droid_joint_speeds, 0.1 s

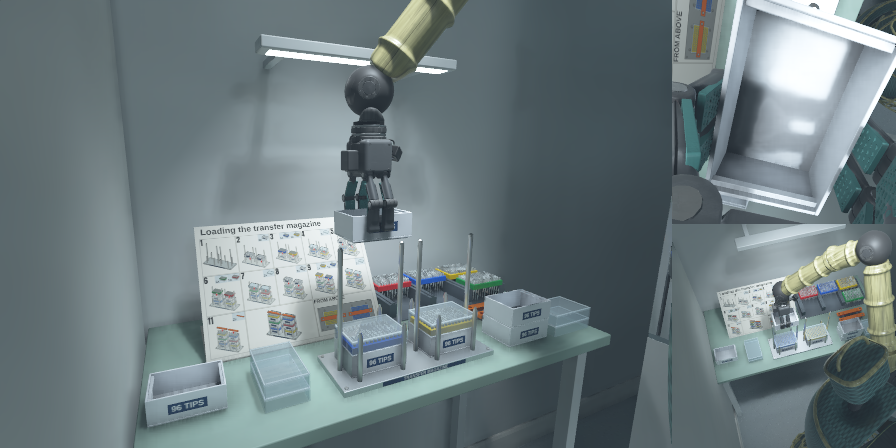R joints 151 13 17 120 -33 -39 -29, 621 -158 303, 0 -1 -100, -91 42 0, 81. Torso joints 767. Base. Camera 216 389 423, 65 -74 -18, -75 -66 0

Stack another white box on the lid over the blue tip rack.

[-0.08, -0.03, -0.04, 0.03, -0.06, 0.14, 0.00, 0.38, 0.000, 0.000, 0.000, 0.00]
